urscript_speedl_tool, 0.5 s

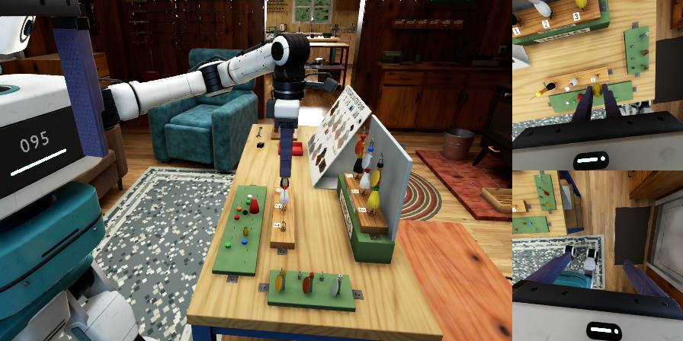R -185 118 243, 0 100 0, -29 0 -96, 128. L 69 319 679, 0 100 0, -14 0 -99, 23. Base. Camera 1318, 0 43 90, 100 0 0

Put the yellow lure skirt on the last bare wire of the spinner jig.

speedl(in_tool([0.000, 0.000, 0.000, 0.00, 0.00, 0.00]), a=5) # right
rq_move(0) # right
speedl(in_tool([0.001, 0.000, 0.022, 0.00, 0.00, 0.00]), a=5) # left
rq_move(254) # left
set_base([0.000, 0.000, 0.000])
